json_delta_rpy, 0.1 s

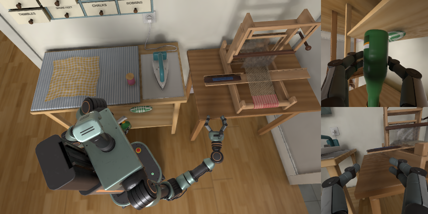R 643 -115 823, 60 80 8, 80 -59 -7, 67, tips 0 -43 145, 12 41 147, -12 42 147. L 155 311 414, 92 16 -37, -17 99 0, 45, tips 0 33 146, 12 -29 146, -12 -29 146. Camera 150 -283 1866, 22 36 -91, 84 -55 -2

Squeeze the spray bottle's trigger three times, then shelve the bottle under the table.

{"left": {"position": {"x": 1.8, "y": 16.5, "z": -2.8}, "rotation": {"roll": -0.2, "pitch": -0.3, "yaw": 3.8}, "grip": 0.23}}
